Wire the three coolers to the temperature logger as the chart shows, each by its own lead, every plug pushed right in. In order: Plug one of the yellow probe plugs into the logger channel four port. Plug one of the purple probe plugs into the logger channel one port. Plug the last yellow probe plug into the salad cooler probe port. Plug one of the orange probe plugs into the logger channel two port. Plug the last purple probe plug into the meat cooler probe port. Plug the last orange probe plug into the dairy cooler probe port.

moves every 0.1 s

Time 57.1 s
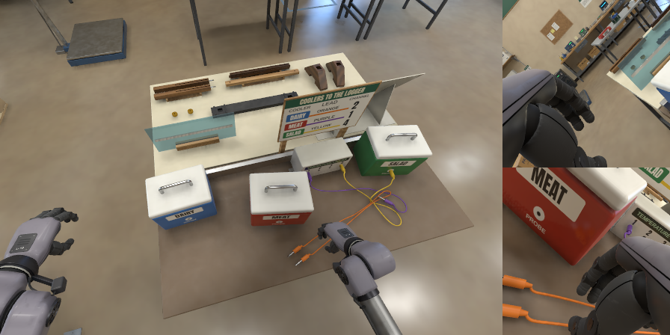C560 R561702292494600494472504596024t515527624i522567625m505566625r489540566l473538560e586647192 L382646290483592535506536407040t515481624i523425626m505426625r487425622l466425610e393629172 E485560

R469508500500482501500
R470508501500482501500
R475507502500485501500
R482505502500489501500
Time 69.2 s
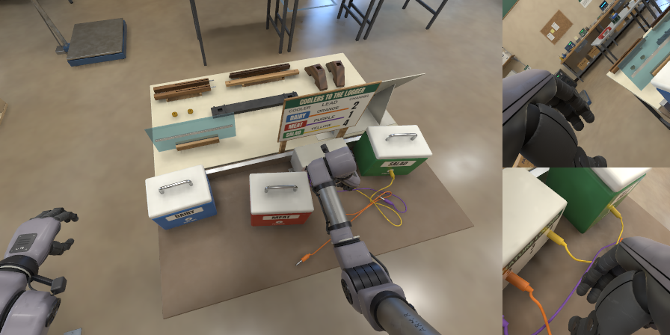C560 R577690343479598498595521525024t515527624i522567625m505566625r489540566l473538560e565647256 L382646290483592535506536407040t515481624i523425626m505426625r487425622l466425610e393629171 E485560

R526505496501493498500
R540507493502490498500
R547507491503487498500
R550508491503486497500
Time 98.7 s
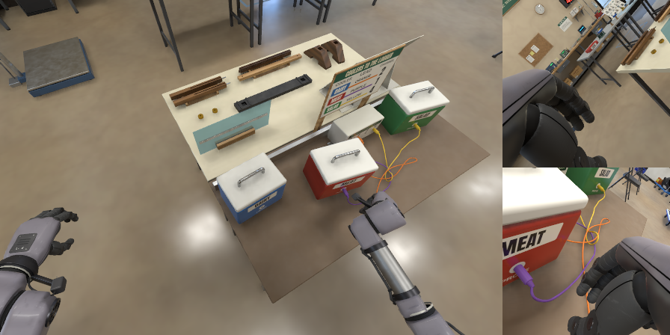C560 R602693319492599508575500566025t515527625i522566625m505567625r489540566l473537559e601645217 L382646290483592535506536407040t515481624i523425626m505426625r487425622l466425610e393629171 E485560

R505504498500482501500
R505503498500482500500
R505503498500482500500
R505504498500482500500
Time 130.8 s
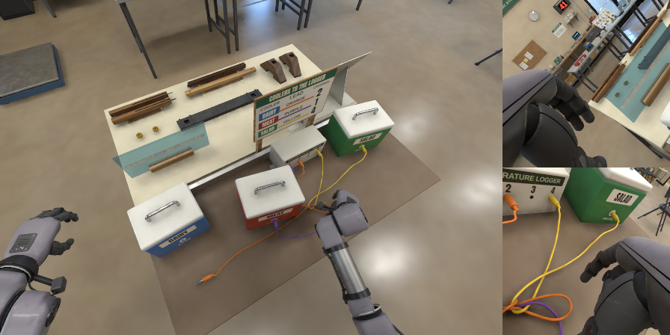C560 R574698322492599506553500585046t515504625i524586626m505543574r489540566l473538559e573654217 L382646290483592535506536407040t515481624i523425626m505426625r487425622l466425610e393629171 E485560

R492505503502482504500t500506499i499490499
R492505504502482504500t500509500i499490500
R492505503502483504500t500510500i499490500
R492505504501482504500t500510500i499490500
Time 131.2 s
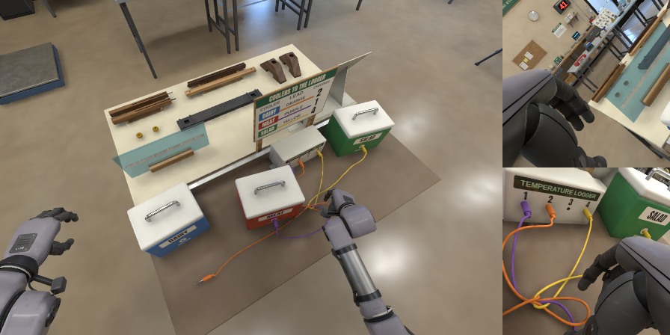C560 R570700324485599505528500596029t515514625i523573626m505543574r489540566l473538559e579653217 L382646290483592535506536407040t515481624i523425626m505426625r487425622l466425610e393629171 E485560

R492505504501482504500t500509500i499489500
R492504504501483504500t500508500i500494500
R491505504500482504500t500509500i500495500
R492505504500482504500t500510500i500497500
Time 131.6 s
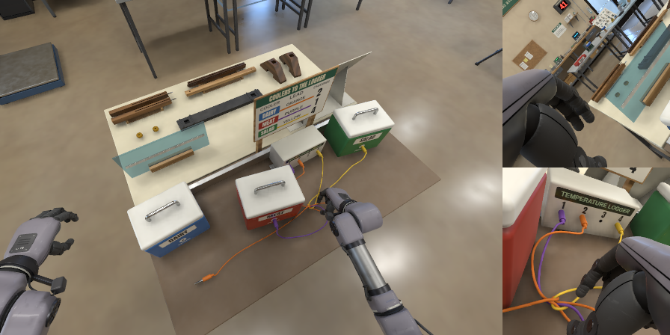C560 R565703326479598500501500600014t515525625i522564626m505543574r489540566l473538559e585651220 L382646290483592535506536407040t515481624i523425626m505426625r487425622l466425610e393629172 E485560

R492505504499483504500t500504499i499493499
R492505504499482504500t501516495i498482493m500500497r500500498l500500498
R491505505499482504500t500502500i500501500m500501500r500500501l500499500
R491505505499482504500t500504500i500499500m500501500r500499500
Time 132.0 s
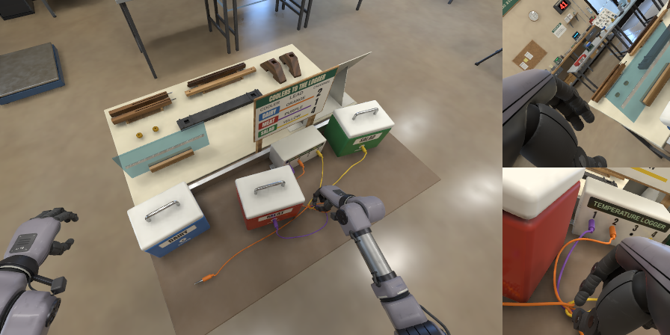C560 R561705327474596493474500597001t515534623i521556624m505544573r489540566l473537559e589650226 L382646290483592535506536407040t515481624i523425626m505426625r487425622l466425610e393629171 E485560

R491504505499483504500t501511496i499492496m500500498r500500498l500500499
R492505504498482504500t500498501i501505501m500499501r500500501l500500501
R492505504498483504500r500500501
R493503504499486503500m500500502l500500501
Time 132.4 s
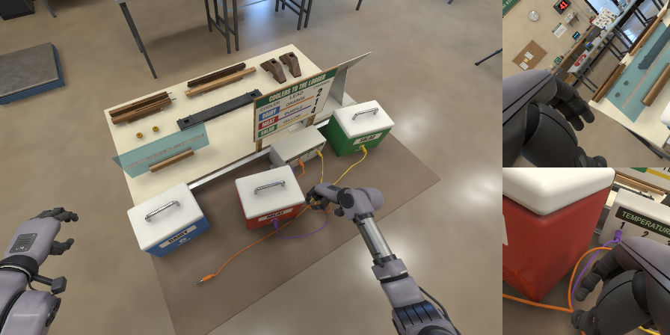C560 R558707329472595484450500587004t515533624i522560625m505543574r489540566l473537560e589648236 L382646290483592535506536407040t515481624i523425626m505426625r487425622l466425610e393629171 E485560

R494502503499489502500
R497502501499493501500
hold
R500500500
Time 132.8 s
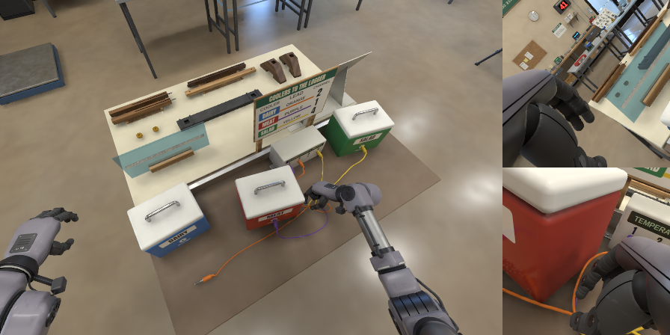C560 R557708329472594481443500582006t515531624i522562625m505543575r489540566l473537559e588647240 L382646290483592535506536407040t515481624i523425626m505426625r487425622l466425610e393629171 E485560

hold
hold
hold
hold
R496507497
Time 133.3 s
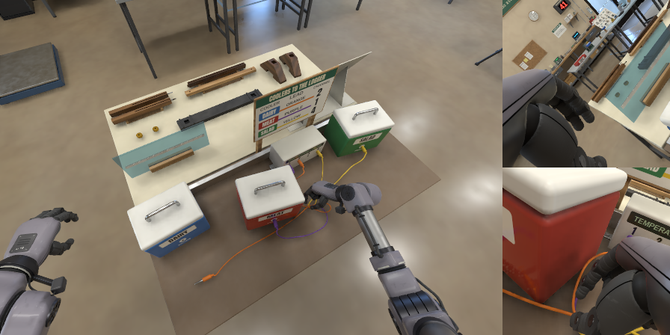C560 R557707329472594481443500582006t515531624i522562625m505543575r489540566l473537559e588647240 L382646290483592535506536407040t515481624i523425626m505426625r487425622l466425610e393629172 E485560

R492513494
R492513493
R495511495
R497510497
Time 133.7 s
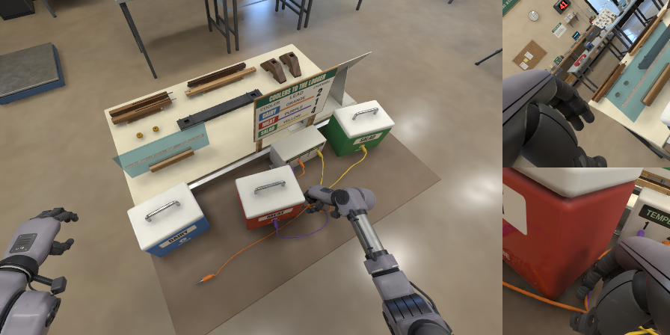C560 R554713327472594481443500582006t515531624i522562625m505543575r489540566l473537559e585649239 L382646290483592535506536407040t515481624i523425626m505426625r487425622l466425610e393629172 E485560

R497509499
R498506499
hold
hold
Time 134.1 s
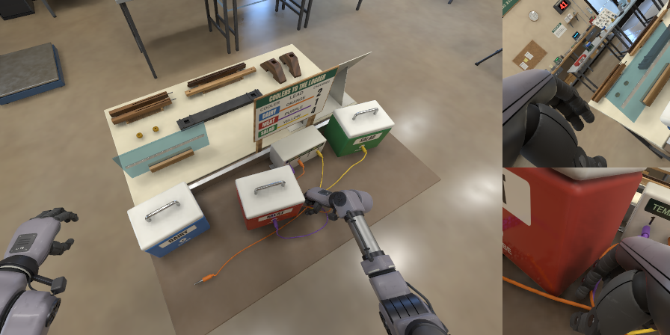C560 R553715326472594481443500582006t515531624i522562625m505543575r489540566l473537559e584649239 L382646290483592535506536407040t515481624i523425626m505426625r487425622l466425610e393629171 E485560

Rt500503500
Rt500506500i500496500
hold
Rt500505500i500496500
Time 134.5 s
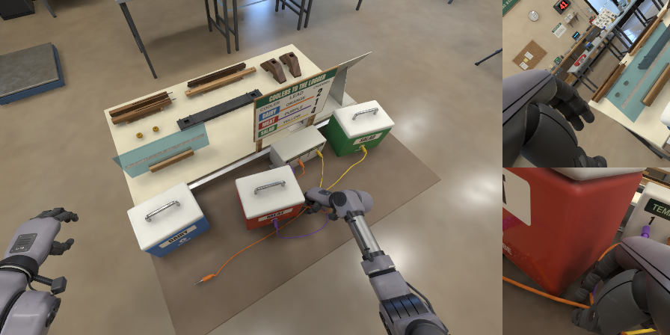C560 R553715326472594481443500582000t515536624i521559625m505543575r489540566l473537559e584649239 L382646290483592535506536407040t515481624i523425626m505426625r487425622l466425610e393629171 E485560

Rt500505500i500496500
Rt500505500i500496500
Rt500505500i500496500
Rt500506500i500495500
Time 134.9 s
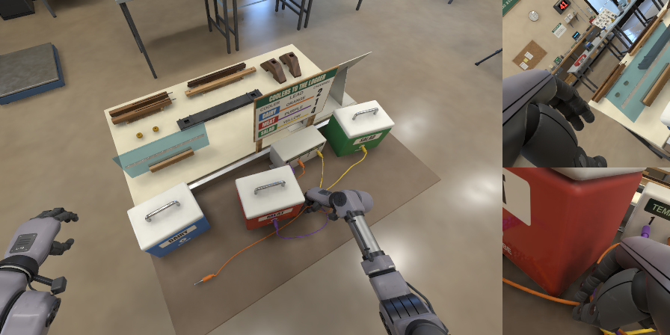C560 R553715326472594481443500582000t515540625i521556626m505543575r489540566l473537559e584649239 L382646290483592535506536407040t515481624i523425626m505426625r487425622l466425610e393629171 E485560

Rt500506499i500494499
Rt500507499i500493499
Rt500506498i500495498
Rt500512496i499490496m500500499r500500499l500500499
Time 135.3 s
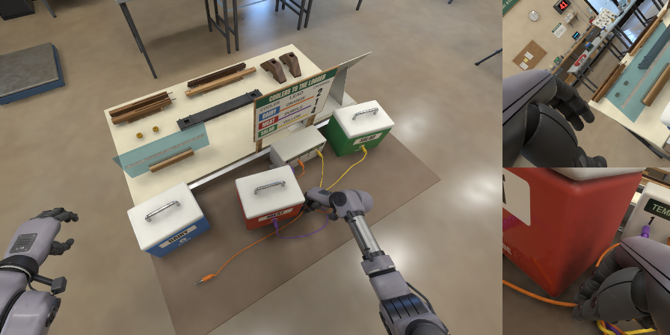C560 R553715327472594481443500582000t515541626i521555627m505543574r489540566l473537559e584649239 L382646290483592535506536407040t515481624i523425626m505426625r487425622l466425610e393629171 E485560

Rt501518494i499484494m500500497r500500497l500500497
Rt502520493i499481493
Rm500500497r500500497l500500497
Rm500500497r500500497l500500498
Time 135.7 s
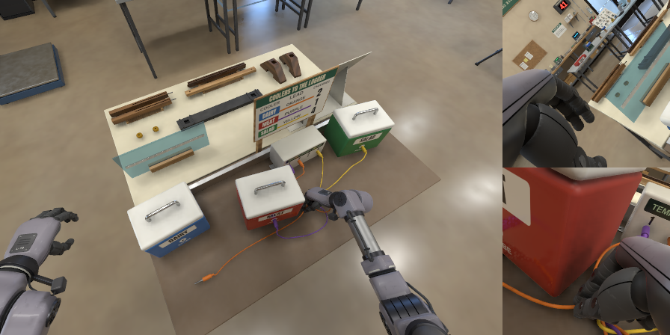C560 R553715326472594481443500582000t515543625i521552626m505544571r489540562l473537556e584649239 L382646290483592535506536407040t515481624i523425626m505426625r487425622l466425610e393629171 E485560

R500501500m500500497l500500498
Rt502519493m500500497r500500497l500500498
Rm500500497l500501498
Rm500500497r500501497l500501498
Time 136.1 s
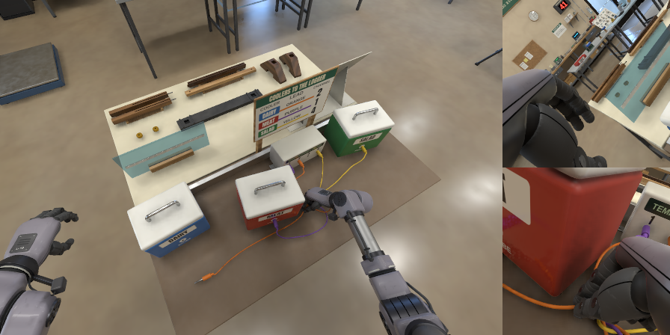C560 R553715326472594481443500582000t515543625i521552626m505544567r489540559l473538553e584649239 L382646290483592535506536407040t515481624i523425626m505426625r487425622l466425610e393629171 E485560

Rm500500497l500501498
Rm500500497r500501498
R501499500m500501498r500501499l500501499
R505495498m500501498r500501499l500501499
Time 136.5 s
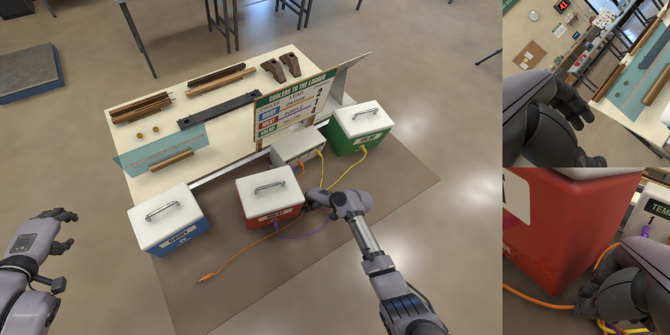C560 R553715326472594481443500582000t515543625i521552626m505544563r488542557l472539551e584649239 L382646290483592535506536407040t515481624i523425626m505426625r487425622l466425610e393629171 E485560

R509491495r500502499l500501499
R513491495
R516491496l500501500
R517492498
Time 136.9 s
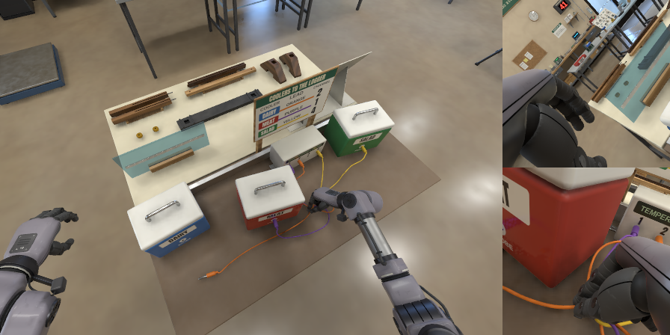C560 R559711324472594481443500582000t515543625i521552626m505545562r488543556l472540551e590648237 L382646290483592535506536407040t515481624i523425626m505426625r487425622l466425610e393629171 E485560

R518492500
R518492501
R517492502
R517492502
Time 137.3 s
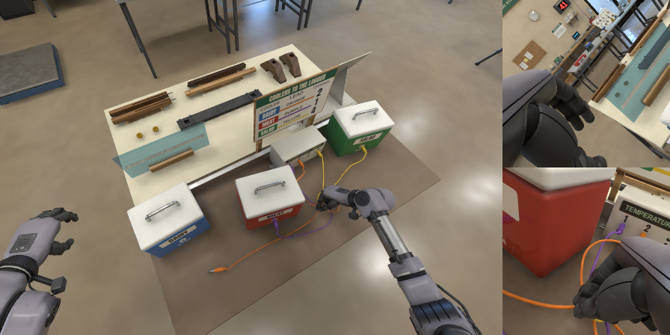C560 R567707325472594481443500582000t515543625i521552626m505545562r488543556l472540551e597644237 L382646290483592535506536407040t515481624i523425626m505426625r487425622l466425610e393629171 E485560

R517491503
R516491503
R514491503
R509494502
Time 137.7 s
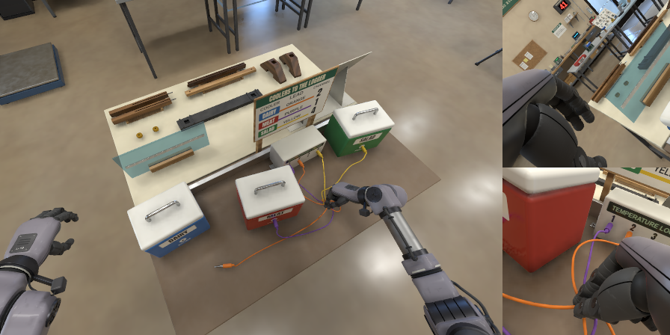C560 R573704326472594481443500582000t515543625i521552626m505545562r488543556l472540551e604641238 L382646290483592535506536407040t515481624i523425626m505426625r487425622l466425610e393629171 E485560

hold
hold
hold
hold
R506494500
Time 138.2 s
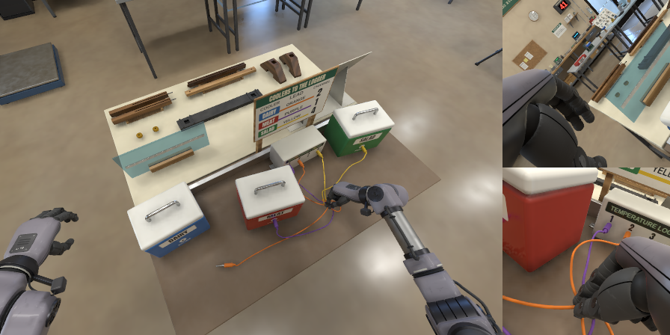C560 R574703326472594481443500582000t515543625i521552626m505545562r488543556l472540551e604640238 L382646290483592535506536407040t515481624i523425626m505426625r487425622l466425610e393629171 E485560

R513487500
R517484500
R516485499
R515485499
